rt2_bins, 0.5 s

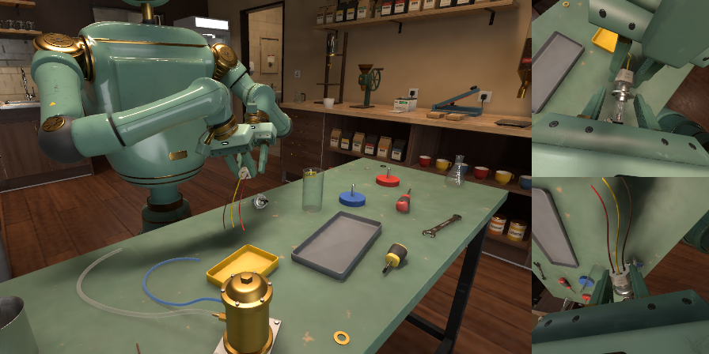R 436 37 147, 2 42 -91, -86 -45 -23, 31. L 419 70 147, 35 -46 -82, -87 -49 -10, 50. Base. Camera 995 -403 392, -69 64 -34, 68 74 0

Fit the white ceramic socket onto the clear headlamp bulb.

0 128 128 128 128 128 128 255 128 127 128 128 128 128 180 128 128 128
